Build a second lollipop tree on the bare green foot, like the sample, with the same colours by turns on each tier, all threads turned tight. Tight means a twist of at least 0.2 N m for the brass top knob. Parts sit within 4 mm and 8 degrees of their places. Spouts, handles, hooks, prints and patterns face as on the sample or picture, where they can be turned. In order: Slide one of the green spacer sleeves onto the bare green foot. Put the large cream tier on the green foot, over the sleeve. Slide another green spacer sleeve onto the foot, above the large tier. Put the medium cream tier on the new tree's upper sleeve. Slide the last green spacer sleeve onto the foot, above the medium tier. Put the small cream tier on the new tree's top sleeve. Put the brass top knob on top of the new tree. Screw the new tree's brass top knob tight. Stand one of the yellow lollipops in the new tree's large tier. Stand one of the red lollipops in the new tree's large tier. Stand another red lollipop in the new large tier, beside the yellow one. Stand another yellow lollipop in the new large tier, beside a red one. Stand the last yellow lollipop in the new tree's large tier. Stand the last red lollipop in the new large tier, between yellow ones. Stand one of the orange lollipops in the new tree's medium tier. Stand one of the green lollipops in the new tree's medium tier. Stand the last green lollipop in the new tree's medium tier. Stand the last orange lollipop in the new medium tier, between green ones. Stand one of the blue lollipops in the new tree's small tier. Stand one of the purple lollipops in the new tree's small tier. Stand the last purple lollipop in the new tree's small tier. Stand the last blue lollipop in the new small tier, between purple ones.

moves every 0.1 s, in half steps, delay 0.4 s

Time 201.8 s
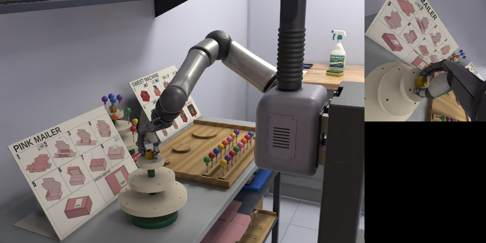C519 R472618524500600500423500564032t511516604i521560605m506562605r492534552e526548568

hold
hold
hold
hold
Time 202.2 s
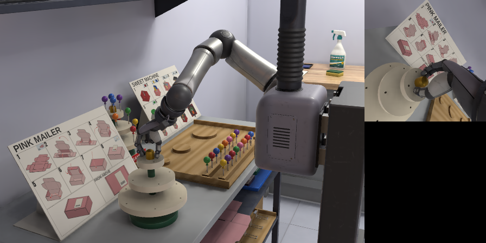C519 R472618524500600500411500546033t512516604i520561605m505562605r492534555e530548574

hold
R502500500
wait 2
R500498498
hold
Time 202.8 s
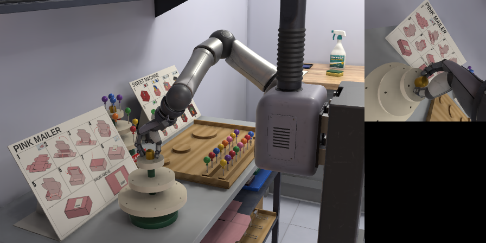C519 R472618524500600500411500546032t512517604i520561605m505562605r492534555e530548574

Rt501508500i500493500m500492500
R500498498500502500500t501503500i500500501m500499500
R500500498500506500500t501513497i500495499m500494498r500500499
R498500498500508500500t500504500i500496500m500495500r500500501
R498500498500508500500t500498500m500496500
R498498500500506500500i500497501m500502501r500500501
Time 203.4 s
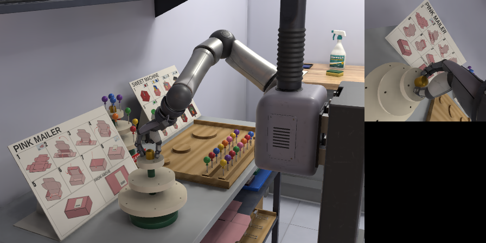C519 R473618524500600500411500546029t512518604i520560605m505560605r492534555e530548575

R500500500500506500500t500502500i500499500m500499500
R500500498500508500500t501516496i499495498m500493497r500500498
R500498498500520500500t503527491i498489496m499487495
R500498500500540500500t503527490i498489496m499488495r500500497
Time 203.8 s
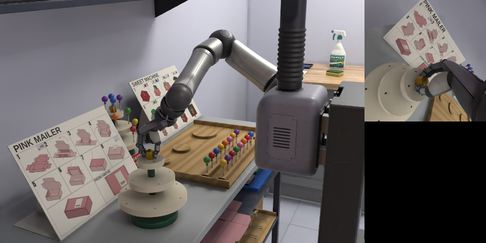C519 R472618524500600500413500550021t512521604i520555605m505555605r492534556e530548574

R498498500500564500500t504527490i499488496m499487495
R498498502500582500500t505529488i499487496m500485494r500500498
R500498502502590500500t507530487i498488495r500500498
R500498502502588500500t510530487m500485493r500500498
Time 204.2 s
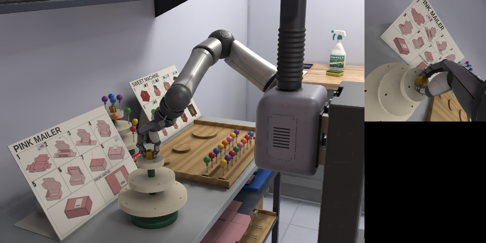C519 R472618524500600500417500555018t512523604i519553605m505555605r492534554e529548572

R502498502500570500500t513528488i497491496m499485493r500500498
R502498502500540500500t516526490m498486494r500500498
Rt517525491i498492497m498487494r500500498
Rt518524491i498493497r500501498
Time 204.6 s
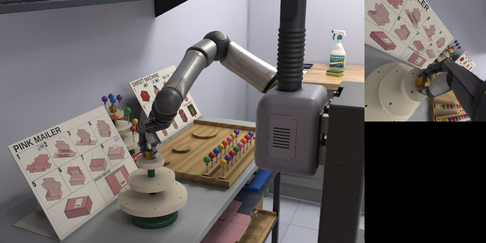C519 R472618524500600499443500582016t506524604i521550604m505554605r492534552e524548563

Rt518523492i498493498m500489495
Rt518522492r500501499
Rt509511498i499496499m500495498
R498498500500498500500t498500500i500499500m499500500r500499501
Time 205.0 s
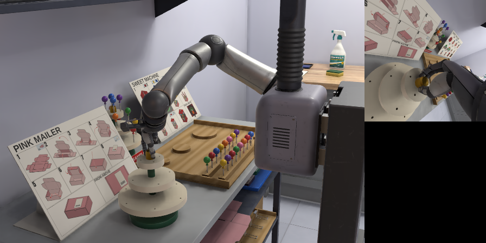C519 R472618524500600500478500597015t503525603i520550604m505554605r492534549e521550557

R498498498500480500500t498499499i500501499m499502500r500499501
R498500498500450500500t499498499i500502499m500503500
R500498498500424500500t501497500i500504500m500504500
R502498498500406500500t503493500i500507500m500506500r500500502
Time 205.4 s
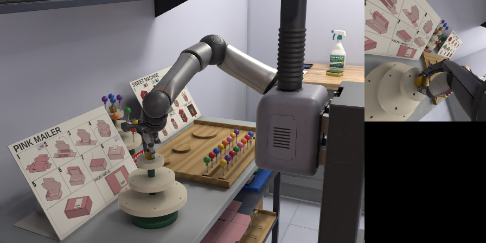C519 R473618524500600500478500597017t506523604i520552605m505554605r492535548e521550557

R504498498500418500500t506495501i500506501r500500504
R504500498500450500500t506497501i500505501r500500505
Rt505500501m501501500r500500504
Rt503501500
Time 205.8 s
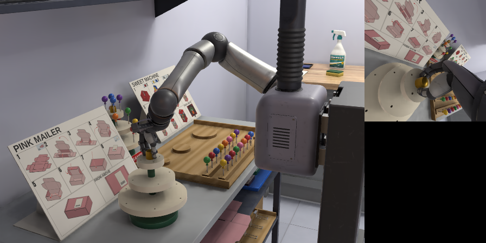C519 R472618524500600500447500585023t504520603i520555604m505558605r492534549e523548562

Rt502501500
Rr500500501
R500498498500502500500t501509500i500492500m500492500
R500498498500504500500t501503500i499498500m500499500
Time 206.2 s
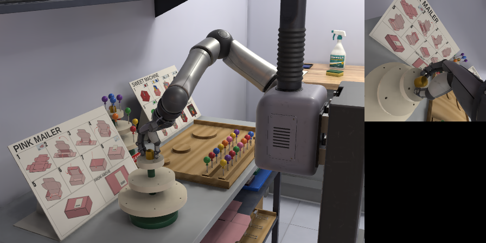C519 R472618524500600500425500566032t510516604i520561605m505561605r492534554e527547569

R500498498500506500500t502513497i499493498m500494498r500500499
R500500498500508500500t500499500i500495500m500495500r500500501
R500500500500508500500i500497501m500497501
R500500500500508500500t501505499i499500500m500499500r500500501
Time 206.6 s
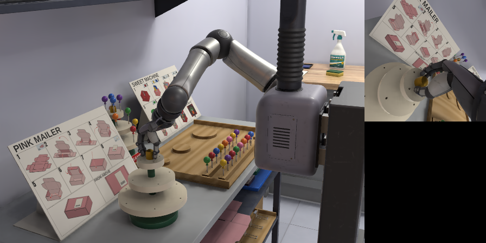C519 R472618524500600500425500566024t512520604i520557605m506558605r492534555e527547569

R500500498500508500500t502520494i499496498m499495497r500500498
R500500498500508500500t504530488i498490495m499489494
R500498500500520500500t504530487i499488495m499488494r500500497
R498498502500540500500t505529488i498487496m500486494
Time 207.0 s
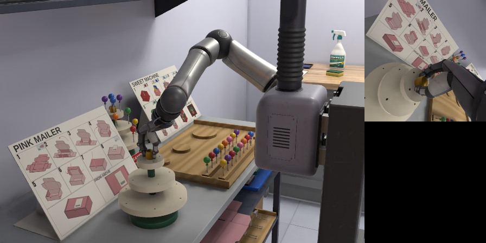C519 R472618524500600500428500570022t512520604i520554606m506555605r492534556e527547568

R498498502500564500500i498487496r500500498
R498498502500582500500r500500498
R500498504500590500500t509529487m499486494r500500498
R502498504502588500500
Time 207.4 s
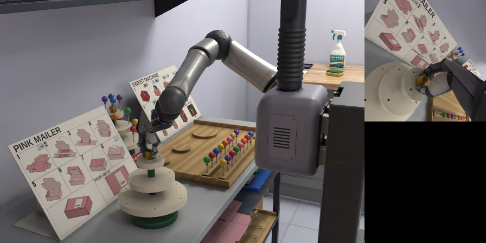C519 R473618524500600500435500576017t511524603i520553604m505555604r492534553e526547567

R502498502502570500500t514529487r500500498
R502498502500540500500
R502498500500516500500t518529487m498486494r500500498
hold
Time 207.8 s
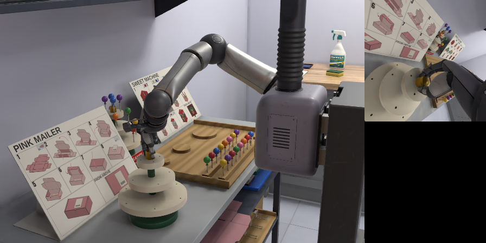C519 R472618524500600500478501598016t504525603i520551604m506555604r492534551e522549558

hold
Rt520529487r500501499
Rt511515496i499495498m500493497
R502498502500498500500t499500500i500499500m501500500r500500501
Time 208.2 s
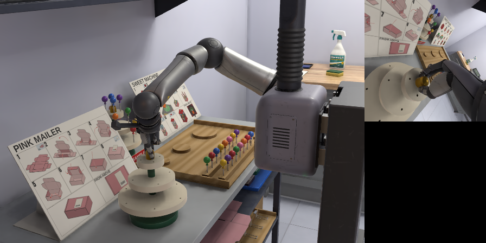C519 R472618524500600500501500600015t503525603i520551604m506555604r492534549e519551554

R500498500500482500500t499499500i500501500m500501500r500499501
R500498500500452500500t500498500i500503500m500503500
R502498498500420500500t501497500i500504500m500504500
R502498498500396500500t503494500i500507500m500506500r500500502
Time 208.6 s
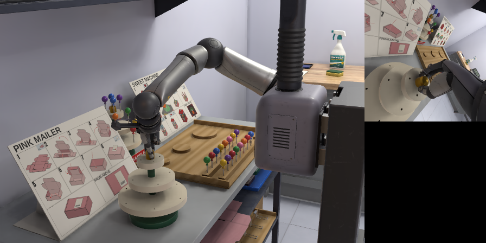C519 R472618524500600500501500600016t504525603i521551604m505555604r492535548e519551554

R502498498500386500500t507494501i500506501m500503501r500500504
R502498498500390500500t507496501i499505501r500500505
R504498496500414500500t506499501r500500504
R502498496500452500500
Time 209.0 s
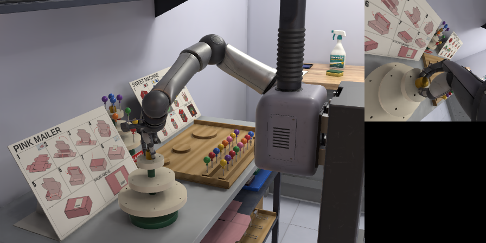C519 R472618524500600500468500595023t503521603i521555605m505559604r492534549e521549557

Ri500501500m500501500
R500500498500496500500t501501500r500500501
hold
Rt501500500
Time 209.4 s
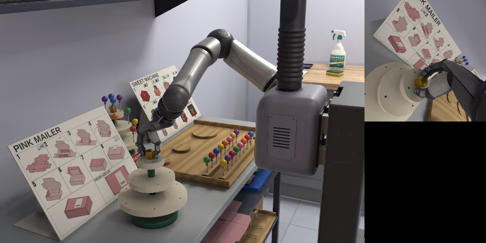C519 R472618524500600500419500558032t511516604i520561605m505561605r492534554e528547570

R502500500500502500500t501508500i500494500m500491500
R502500498500504500500t501511500m500489500
R500500498500506500500i500494500m500495500
R500498498500508500500t500497500i500494500m500498500
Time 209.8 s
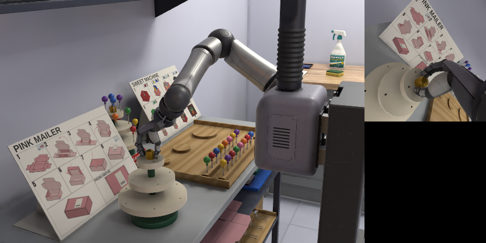C519 R472618524500600500416500555032t512517604i520561605m505562605r492534555e529547572

R498498500500508500500t501506498i500497499m500495498
R498500500500508500500t502519494i499492497m500489496r500500498
R500500498500508500500t503530488i498488495m499485493
R502498498500508500500t504532486i498488495m499485493r500500497
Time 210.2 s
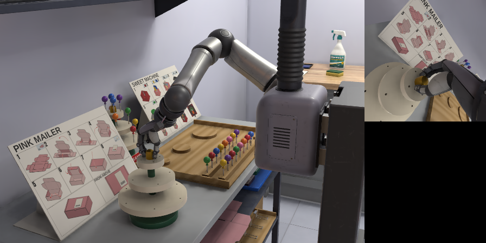C519 R473618524500600500418500557020t512522605i520555606m505555606r492534555e529547571

R500498500500518500500t504532486i498488495m499484492
R500498500500538500500r500500498
R500498502500564500500r500500498
R500498502500584500500t505531486i498489496r500500498
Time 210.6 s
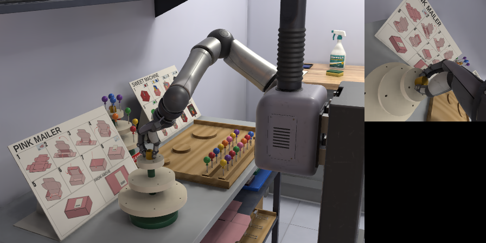C519 R472618524500600500420500560017t513523604i520552605m505553605r492534554e528547570

R502498502500592500500t507530487r500500498
R504498504500590500500t511528488i498492497r500500498
R506498504502570500500t514527489i499494498r500501498
R506498504502540500500t517525490i499495498
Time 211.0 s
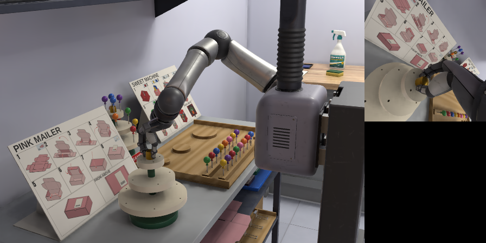C519 R472618524500600500435500576016t510524604i520551604m505554605r492534551e526547566

Rt519524492i498496499m499483493r500501499
Rt519523492r500501499
Rt520522492i498497499
Rt520521493m499485494r500501499
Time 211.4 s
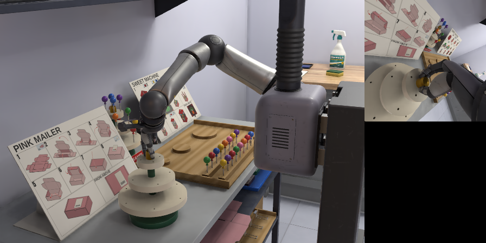C519 R472618524500600500481500598014t502525603i520548604m506555606r492534549e521549556

Rt510511498i499498499m499492497
R506498504500500500500t499500500i500499500m500499500r500499500
R506498504500482500500t498499500i500501500m500501500r500499501
R506498502500452498500t499498499i500503500m500503500
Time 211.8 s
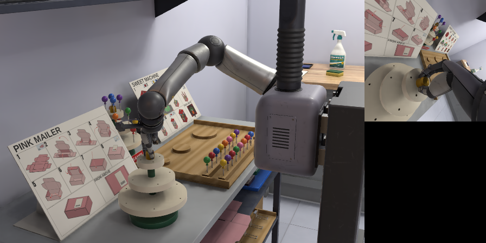C519 R472618524500600500487500599015t504525603i520549604m506556606r492535547e520550555

R506498500500424498500t500498499i500505500m500504499
R506498500500406500500t503494500i500509500m500507499r500500502
R504498498500418500500t507494501i499510501m500504500r500499504
R502500498500450500500t508496501r500499505
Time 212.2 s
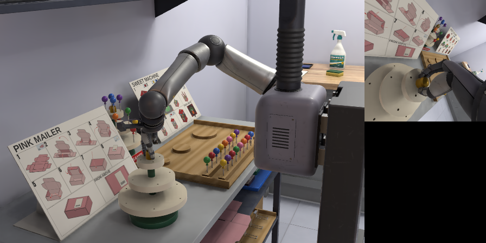C519 R472618524500600500484499599017t502523603i521549604m506556606r492535547e521550556

Rt506499501i499503501m499499500r500499505
hold
Rt502501500r500500502
hold
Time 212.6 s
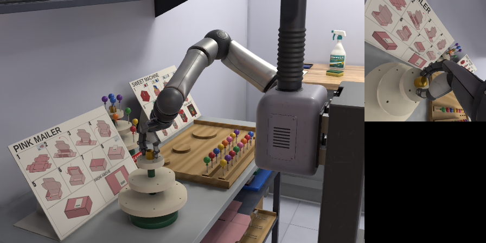C519 R473618524500600500436500576032t507517604i521560605m506563606r492534551e525547565

R502498498500502500500t501509500i500491500m500491500r500500501
R500498498500504500500t501511501i500494500m500489500
R500498498500506500500i500494500m500494500
R500498498500508500500t500500499m500499499
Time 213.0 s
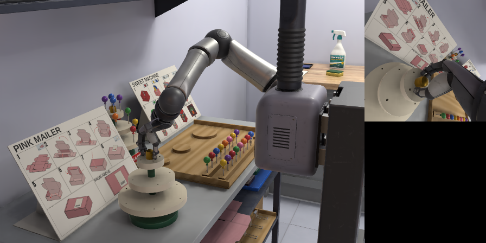C519 R472618524500600500432500573032t512517604i520562606m505562606r492534555e526547566

R500500500500508500500t501512496i499493498m500494497r500500499
R500500500500508500500t503522491i498489496m500488494r500500497
R500500500500506500500t504529488i498486495m499485493
R500498500500506500500t503522492i499491497m499489495
